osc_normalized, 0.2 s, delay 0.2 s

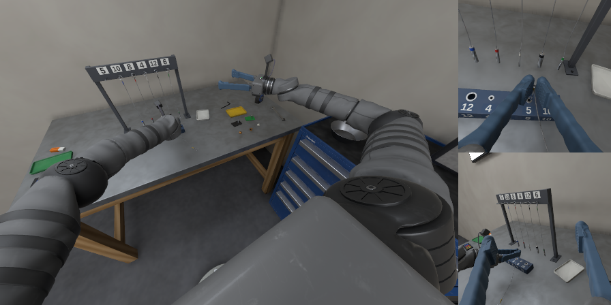R 663 -398 303, 82 57 0, 57 -82 0, 124. L 832 -132 87, 88 -15 -45, -17 -99 0, 3. Camera 88 -43 566, 58 -36 -73, -53 -85 0

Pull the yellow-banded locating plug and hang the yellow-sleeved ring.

[0.000, 0.000, 0.000, 0.000, 0.000, 0.000, -1.00, -0.236, -0.037, 0.161, -0.001, 0.036, -0.098, 1.00]
